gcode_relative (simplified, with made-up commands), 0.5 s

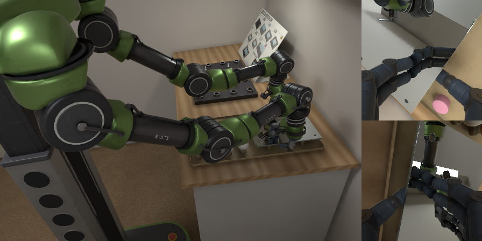R 646 100 856, -14 49 -86, -25 82 51, 29, tips 0 -24 145, 12 22 146, -12 22 146. L 726 227 857, 14 -49 -86, -24 83 -51, 27, tips 0 23 145, 12 -21 145, -12 -22 146. Base. Camera 262 -645 1594, 3 80 -61, 98 -13 -12

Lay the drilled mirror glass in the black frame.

T1 G91 G1 X-0.5 Y0.1 Z34.1 A0.0 B0.0 C0.0 S14.5
T2 G91 G1 X0.2 Y0.7 Z34.9 A0.0 B0.0 C0.0 S11.5
T2 M100 (index) 0.0 -1.5 1.0
